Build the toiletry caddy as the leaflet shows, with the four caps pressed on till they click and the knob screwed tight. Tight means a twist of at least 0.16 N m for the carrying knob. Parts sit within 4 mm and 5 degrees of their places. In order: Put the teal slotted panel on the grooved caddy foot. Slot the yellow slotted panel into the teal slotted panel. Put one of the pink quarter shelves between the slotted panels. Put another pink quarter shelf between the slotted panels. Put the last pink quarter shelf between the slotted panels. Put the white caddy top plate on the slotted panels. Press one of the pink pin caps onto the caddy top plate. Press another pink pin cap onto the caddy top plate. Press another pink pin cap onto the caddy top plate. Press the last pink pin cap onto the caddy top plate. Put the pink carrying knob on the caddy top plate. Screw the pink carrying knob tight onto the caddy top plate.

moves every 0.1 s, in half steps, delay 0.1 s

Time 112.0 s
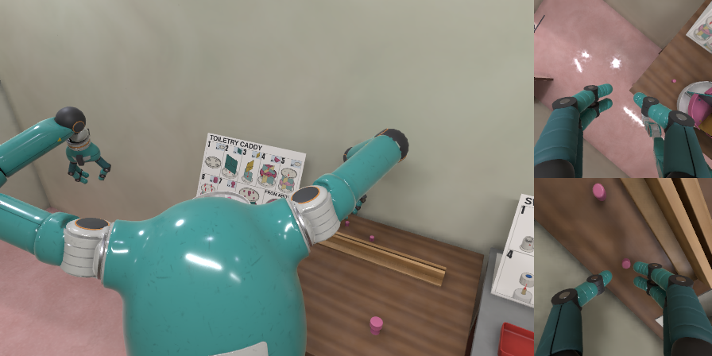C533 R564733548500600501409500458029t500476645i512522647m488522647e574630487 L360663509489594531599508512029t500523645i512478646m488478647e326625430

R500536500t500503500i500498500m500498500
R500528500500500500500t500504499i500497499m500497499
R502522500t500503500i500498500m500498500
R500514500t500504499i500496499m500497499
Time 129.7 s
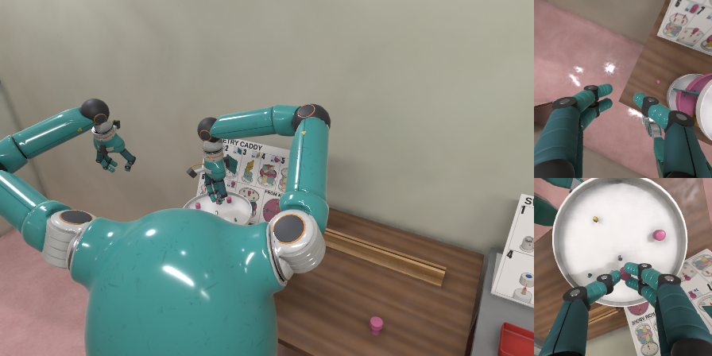C533 R454683505499600500448499586003t500489645i512509646m488510646e522608476 L378663524498595533598508483029t500523645i512478646m488478647e323626458

B487525432
B488522440
B490518450
B492514461
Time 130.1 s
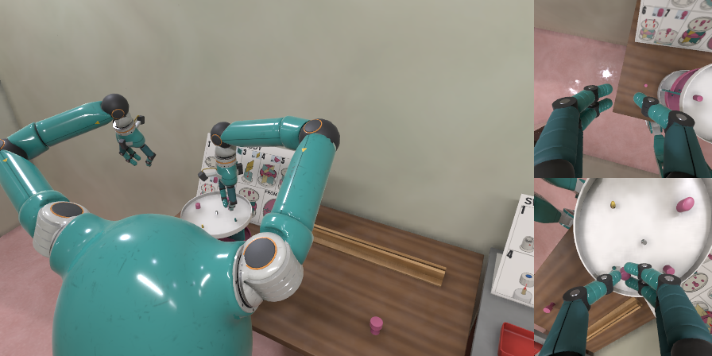C533 R464683497499600500467499594003t500489645i512509646m488510646e524608455 L393663531505595532593508463029t500523645i512478646m488478647e326626478

B495509474
B498504488
hold
hold
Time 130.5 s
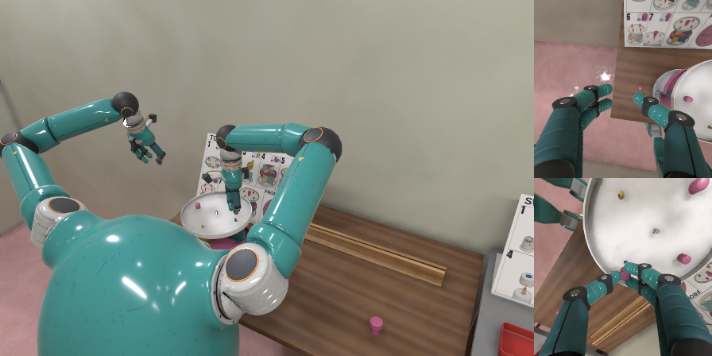C533 R467683493499600500475500597003t500489645i512510646m488510646e524608446 L400663534508595532589508455029t500523645i512478646m488478647e328626486

hold
hold
R496516500505500507500
R493532499507500512500
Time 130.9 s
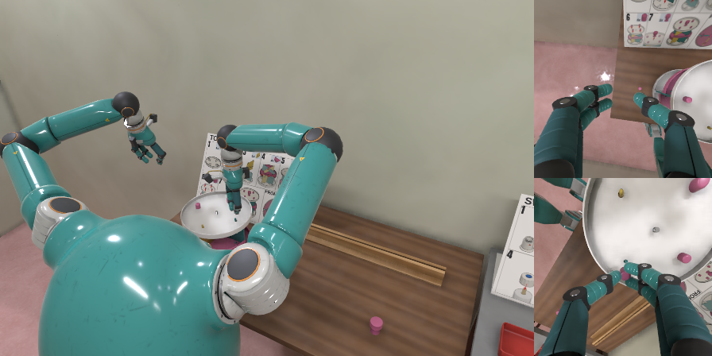C533 R468683493499600500475500597003t500489645i512510646m488510646e524608447 L400663534507594532589508456029t500523645i512478646m488478647e328626486

R495534498506500510500
R497526499505500507500
R498522501
R500522500
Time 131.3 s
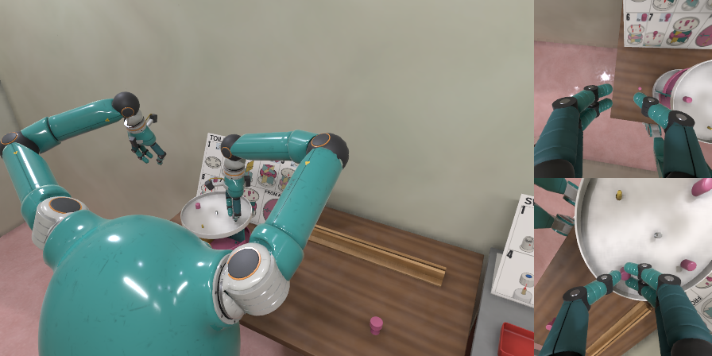C533 R466689493492600505475493597003t500489645i512509646m488510646e528612446 L400663534507595532589508456029t500523645i512478646m488478647e328626486

R499530498
R502536499
R502532499i500491496m500491497
hold
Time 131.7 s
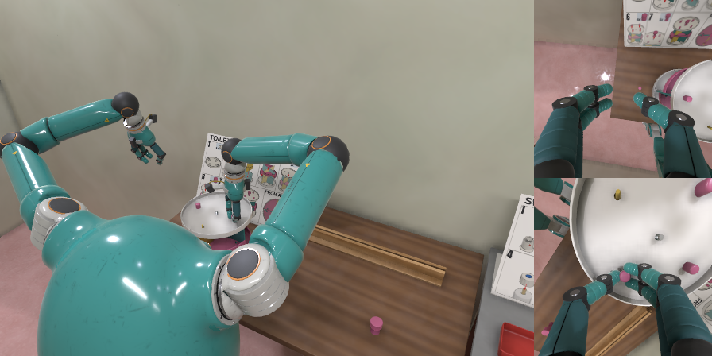C533 R466692494491599506476492597003t500489645i512508646m488509645e528614447 L400664534507595532589508456029t500523645i512478646m488478647e328626486

R499504498
R499496498
hold
R500496500
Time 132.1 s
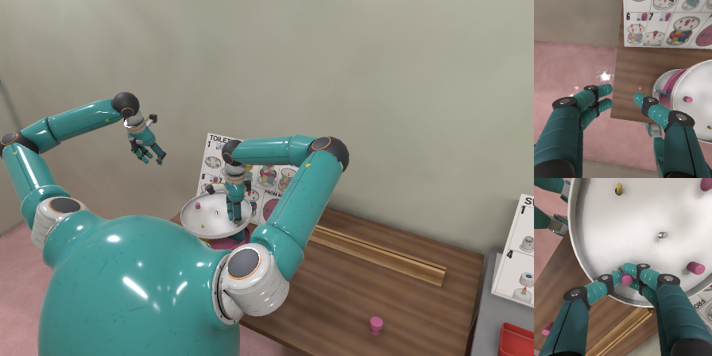C533 R466692493492600505476493597001t500491644i512507645m488511646e528614447 L400664534507595532589508456029t500523645i512478646m488478647e328626486

hold
Ri500494498m500488496
hold
hold
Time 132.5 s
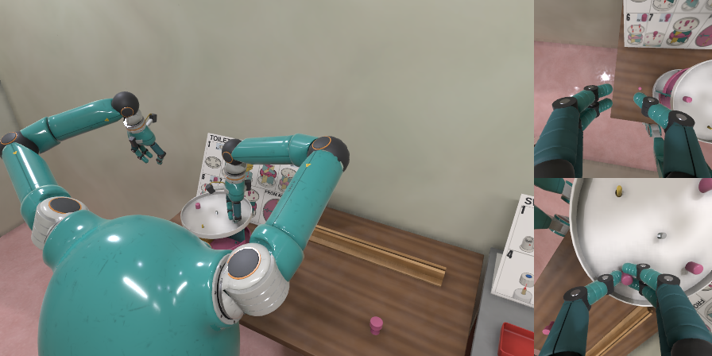C533 R466692493492600505476493597001t500491644i512507645m488511646e528614447 L400663534508594532589508456029t500523645i512478646m488478647e328626486

R500502500501500497500
R500502500503500492500
R500502500503500492500
R500504500
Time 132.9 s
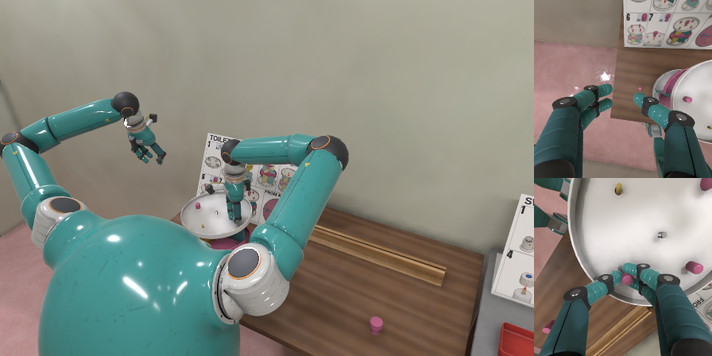C533 R466692493494600506475493597001t500491644i512507645m488511647e527613447 L400663534507594532589508456029t500523645i512478646m488478647e328626486

hold
R500504500
hold
R500502500
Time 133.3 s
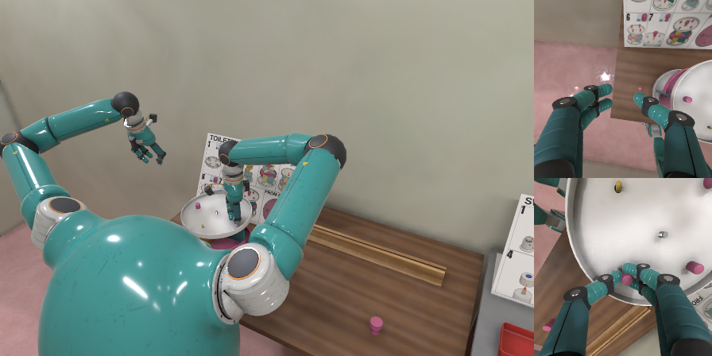C533 R466692493496600507475492597001t500491644i512507645m488511647e526613447 L400663534507595532589508456029t500523645i512478646m488478647e328626486

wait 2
Rt500508496i500495498m500491496
Rt500502499i500499499m500497499
Rt500499500i500501500m500501500
Rt500498500i500502500m500502500
Rt500497500i500503500m500503500
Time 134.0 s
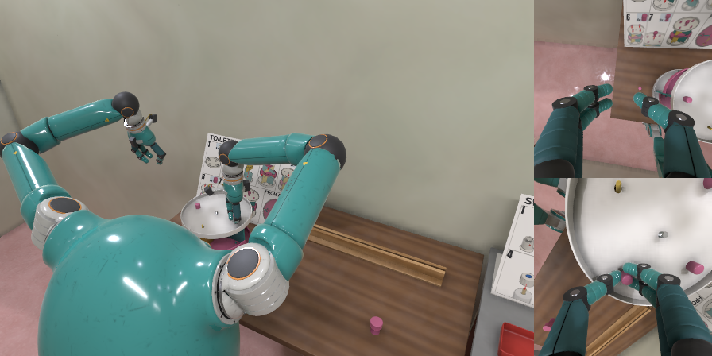C533 R466692493496600507475492597003t500490644i512508645m488512647e526613447 L400663534508595532589508456029t500523645i512478646m488478647e328626486

hold
Rt500497500i500503500m500502500
Rm500501500
Rm500501500
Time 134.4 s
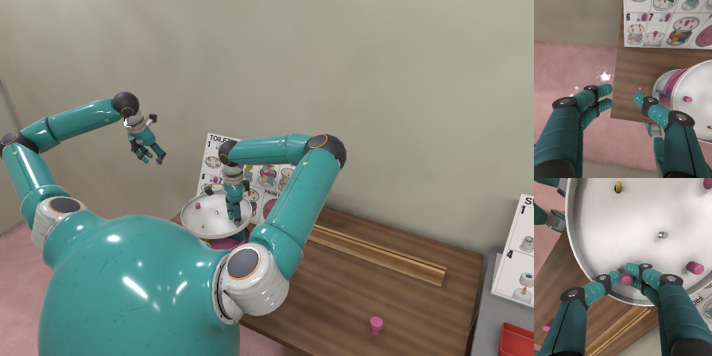C533 R466692493496600507475492597008t500488644i512511645m488515647e526613447 L400663534508595532589508456029t500523645i512478646m488478647e328626486

Rt500498501
Ri500501500
Ri500500501m500501500
Ri500499500
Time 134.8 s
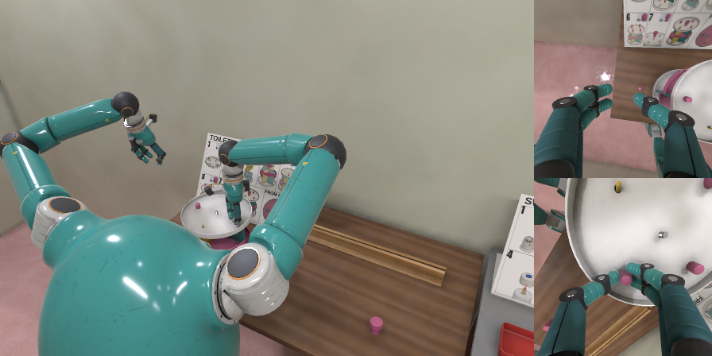C533 R466692493496600507475492597010t500487644i512512645m488515647e526613447 L400663534508594532589508456029t500523645i512478646m488478647e328626486

Ri500499500
Rm500499500
Rt500498501
hold
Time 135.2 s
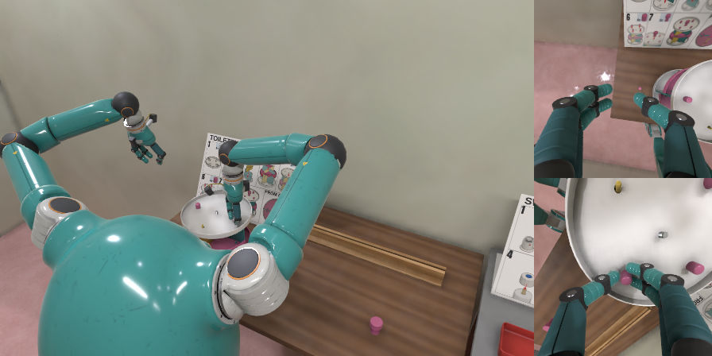C533 R466692493496600507475492597010t500487644i512512646m488516647e526613447 L400663534508594532589508456029t500523645i512478646m488478647e328626486

hold
Rt500497501i500501500m500501500
Rt500494502i500504500m500502500
Rt500492503i500504501
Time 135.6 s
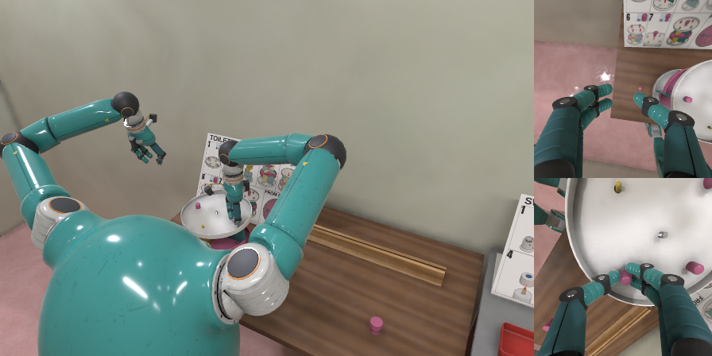C533 R466692493496600507475492597010t500487644i512512646m488515647e526613447 L400663534508595532589508456029t500523645i512478646m488478647e328626486

R500492500t500491503i500504501e495488498
R500474500t500491503
R499466507497500499500t500496501
R498470516494500496500t500502499
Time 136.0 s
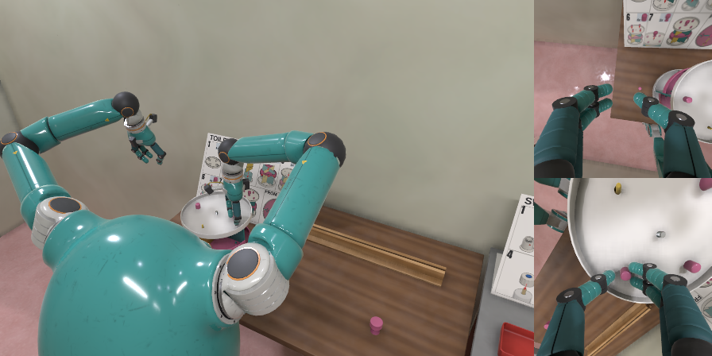C533 R466690493496600507475492597020t500479647i512516647m488517647e526611447 L400663534508594532589508456029t500523645i512478646m488478647e328625486

R494482524491500495500t500504499
R494496528491500495500
R496508521492500497500
R499514509
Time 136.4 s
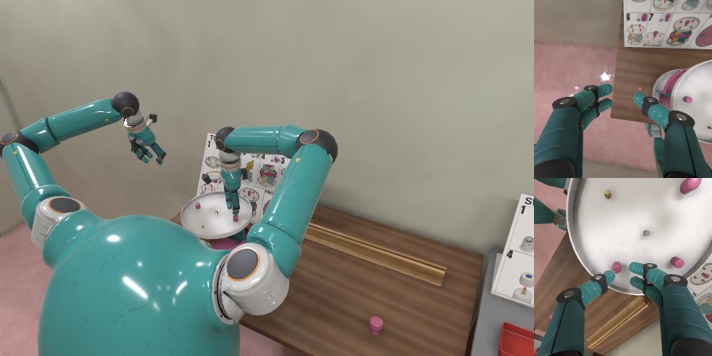C533 R466686498499600501475499597019t500481646i512516647m488517647e521611449 L400663534507595532589508456029t500523645i512478646m488478647e328625486

R500516500
R500518500
R500520500
R500526500
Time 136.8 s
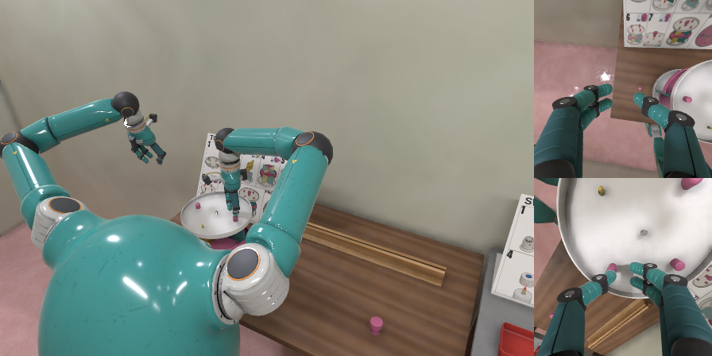C533 R466688499500600499475500597018t500482645i512516647m488517647e519613451 L400663534508594532589508456029t500523645i512478646m488478647e328625486

R498526501
R498526501
Rt500497502
hold
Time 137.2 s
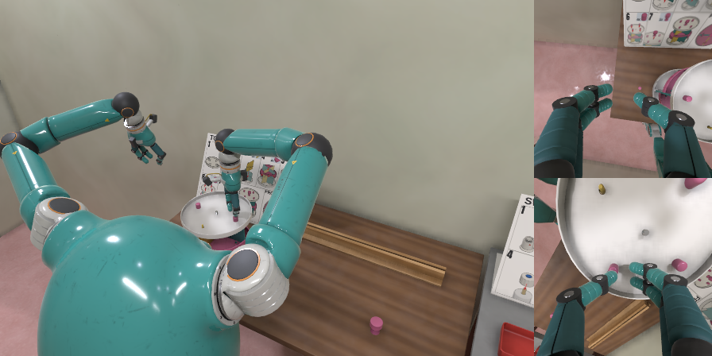C533 R466689499500600499475501597016t500484644i512516647m488517647e519613451 L400664533507595532589508456029t500523645i512478646m488478647e328626486

Rt500496503
hold
Rt500496504
R499516503t500495504
R499502503
R498500501t500495503
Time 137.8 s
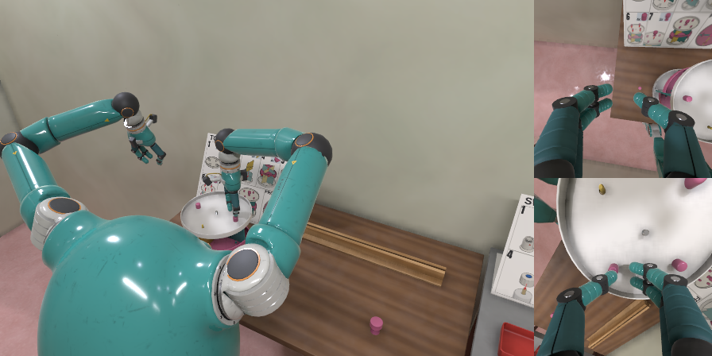C533 R466688499500600498475501597016t500483645i512516647m488517647e519614451 L400664533507595532589508456029t500523645i512478646m488478647e328626486

R500500500
R502484499t500490501i500507500m500506500 L506512498497496499500
R504456499504500500500t500489500e504470488 L511538496495492498500
R527434491517500500500t500495499e535448462 L519568493490484496500
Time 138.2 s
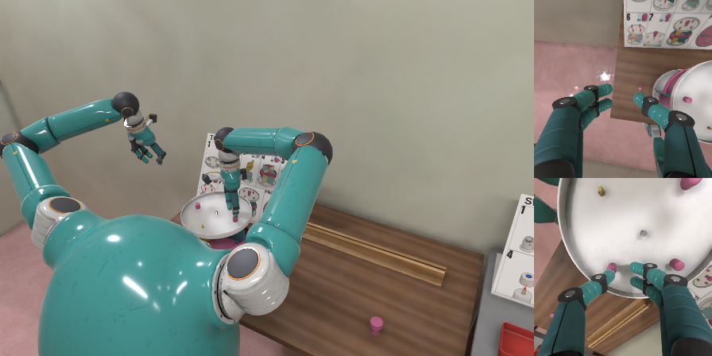C533 R466687499500600499475501597023t500478647i512518647m488518647e519613451 L400664534507595531590507456029t500523645i512478646m488478647e329626486

R563432479535500501500t500501498i500502500e582440426 L526594490487474494500
R596444466544500502500t500504499e610450398 L530610488486464493500
R615466458541500501500t500503499e615472385 L531618485482460492500
R622482460527500498500e599494392 L528618489476460494500
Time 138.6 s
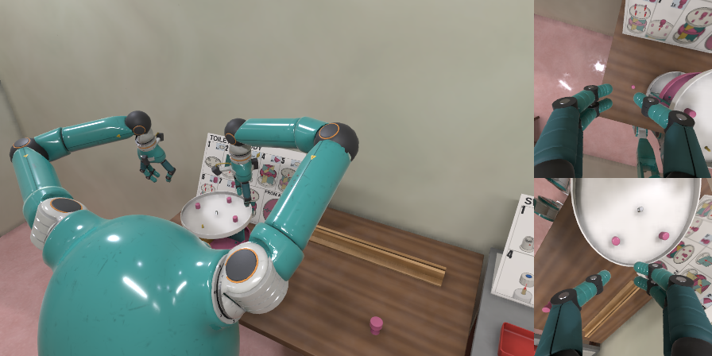C533 R478673495500598521475479595032t500474646i512523647m488523647e534601436 L405683531506597524596501474029t500523645i512478646m488478647e332634490

R623490462510500492500e576504405 L524624490468460500500
R621488464500502489500e558504412 L521618494471468503500
R623488462496502489500e549506413 L520616490478478504500
R623488462494502490500e540510422 L517602489488488503500
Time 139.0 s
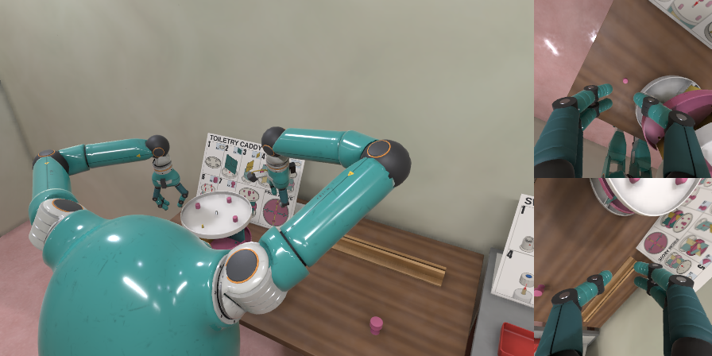C533 R504669487504594534474468591030t500476646i512523647m488523647e552601414 L410709529502600505600498502029t500523645i512478646m488478647e340647495

R621482462491502488500e531508427 L514580492
R619480463491502488500e524510432 L509558494500500500500
R611478466493502488500e520512438 L505536496
R598480471496502491500e514508445 L504522499
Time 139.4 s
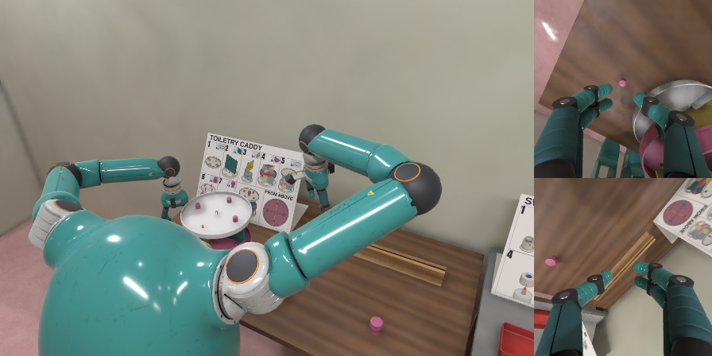C533 R530666478512595529473475593030t500476646i512523647m488523647e560603397 L413727526500600499600500508029t500523645i512478646m488478647e345657497

R577486478500502494500 L505524496
R552488484 L504516499
R530492490 L500506500
R516498496501500497500
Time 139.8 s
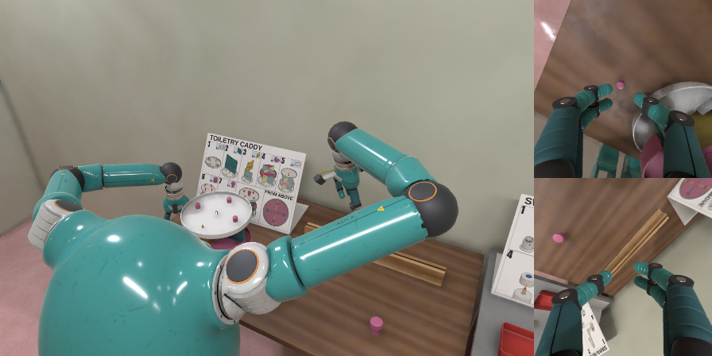C533 R548662473516595528473477593030t500476646i512523647m488523647e562605386 L414732526500600499600500507029t500523645i512478646m488478647e346659497

R506500500
hold
hold
hold
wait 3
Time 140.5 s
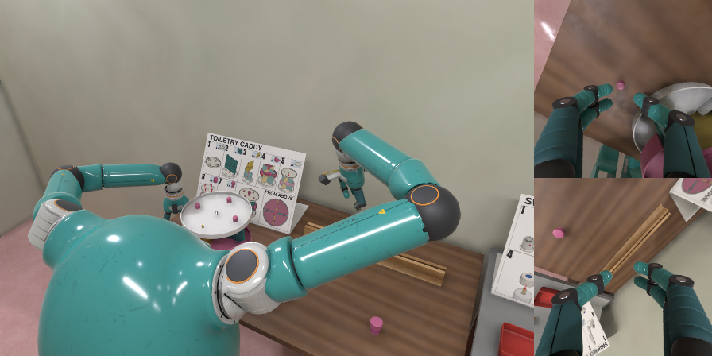C533 R550661473518594529472477593030t500476646i512523647m488523647e562605385 L414732526500600500600500507029t500523645i512478646m488478647e346659496

L502520499
R501502502 L503538497
L501544497498500501500
L500538500t500498500i500502500m500502500
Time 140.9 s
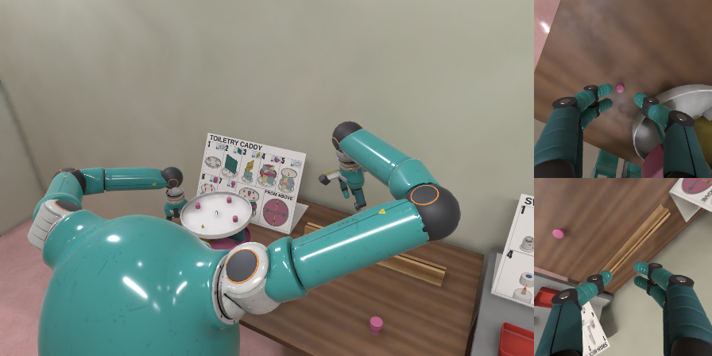C533 R550662473517594529472477593030t500476646i512523647m488523647e562605385 L414737526500600499600500507029t500523645i512478646m488478647e347661496

L500530500t500497499m500503499
L501524497t500498500m500502500
L499514498t500496499i500503499m500503499
Lt500500501i500501501m500500501
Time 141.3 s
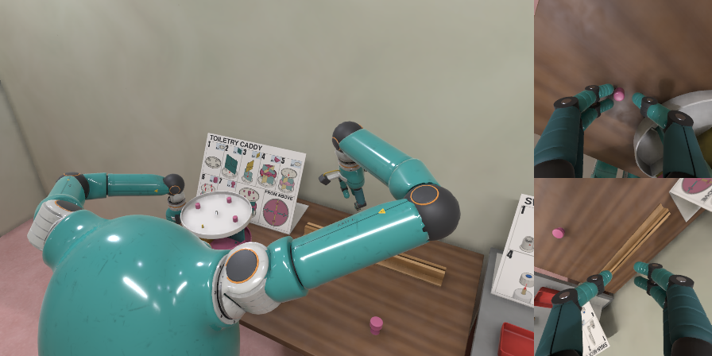C533 R550662473518594529472477593030t500476646i512523647m488523647e562605385 L414743525500600499600500507024t500521645i512479646m488480646e348664496

Lt500496499i500503499m500503499
Lt500499501i500502501m500502501
Lt500496500i500505500m500505500
Lt500497501
Lt500496500i500505500m500505500
Lt500496500i500505500m500505500
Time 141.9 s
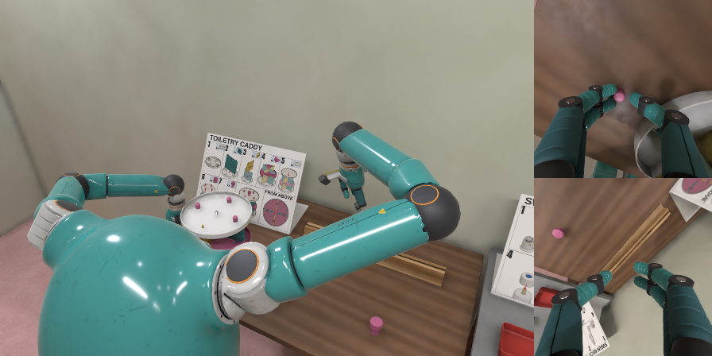C533 R550662473517594529472477593030t500476646i512523647m488523647e562605385 L414743525500600499600500507016t500517645i512484647m488484647e348665496

Lt500495500i500505500m500505500
Lt500496500i500505500m500505500
Lt500501500i500505500m500501500
Lt500496498i500504498m500504498
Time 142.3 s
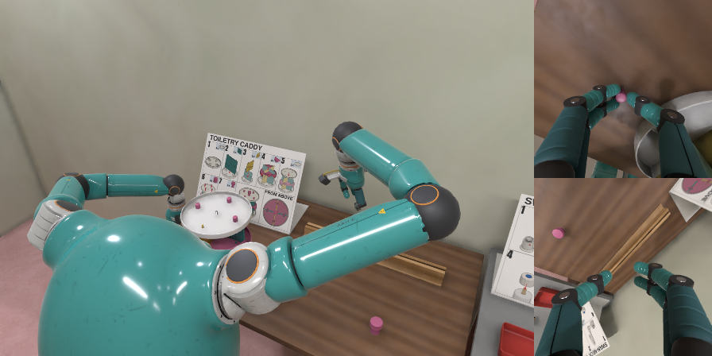C533 R550662473517594529472477593030t500476646i512523647m488523647e562605385 L414743525500600499600500507008t500513646i512488647m488488647e348665496

Lt500490495i500507496m500507496
Lt500487494i500507496m500508496
Lt500490496i500505498m500506498
hold
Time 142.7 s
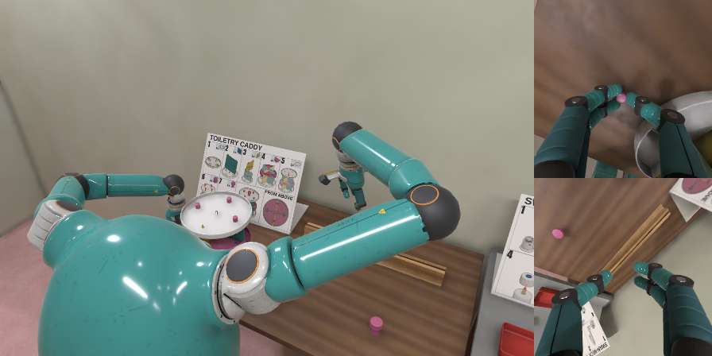C533 R550662473517594529472477593030t500476646i512523647m488523647e562605385 L414743525500600499600500507005t500512645i512491646m488490646e348665496

hold
L495462504t500492497m500507497
L490420506
L484390509i500507497m500508497
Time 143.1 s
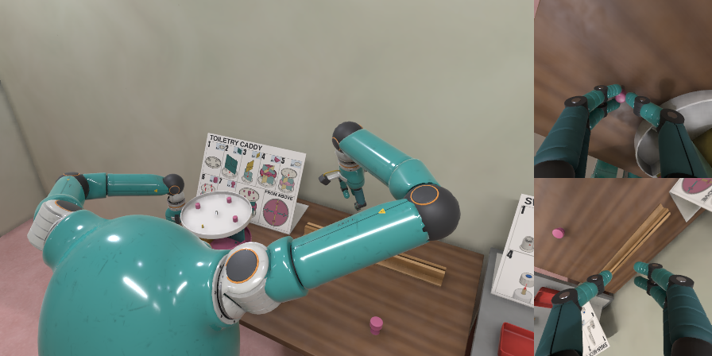C533 R550662473517594529472477593030t500476646i512523647m488523647e562605385 L414740526500600499600500507005t500512645i512490646m488489646e348663496

L481378506502500499500t500491496m500508497
L484370502510500498500t500489495i500508496m500509496
L488370498519500494500t500488495i500509496m500510496
L496370489532500489500
